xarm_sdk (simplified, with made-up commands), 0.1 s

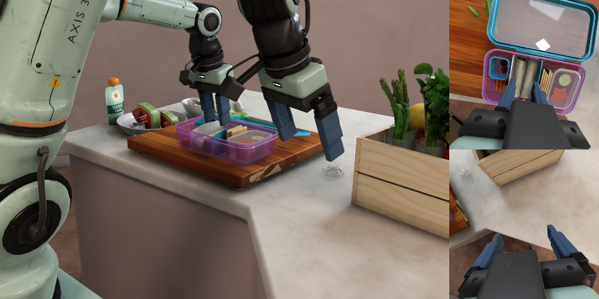R 406 -241 195, 36 -9 -93, -25 -97 -1, 94. L 608 144 112, 21 1 -98, 5 -100 0, 34. Camera -221 -660 443, 69 65 -33, 69 -73 0
right.set_servo_cartesian([406.4, -240.9, 195.2, -179.7, -21.8, -14.6])
right.set_gripper_position(849)
left.set_servo_cartesian([608.3, 144.1, 112.3, -180.0, -12.0, 3.0])
left.set_gripper_position(306)

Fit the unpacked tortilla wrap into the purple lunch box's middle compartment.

right.set_servo_cartesian([406.4, -241.0, 195.3, -179.7, -21.8, -14.6])
right.set_gripper_position(850)
left.set_servo_cartesian([594.0, 144.6, 142.3, -180.0, -12.1, 2.9])
left.set_gripper_position(668)
